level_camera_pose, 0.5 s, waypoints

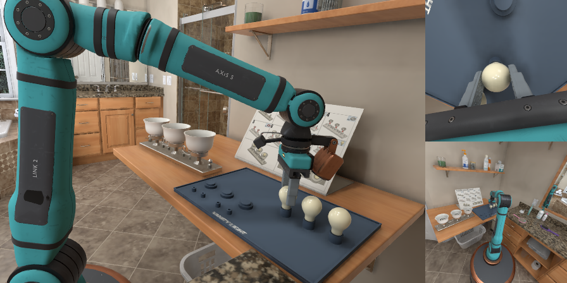R 205 293 591, 0 100 0, 1 0 100, 42. Base. Camera 1156, 1 26 97, 100 -5 0
R551573398500600500501500600042 B500500500

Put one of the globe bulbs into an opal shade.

R549559400500600500497500600032
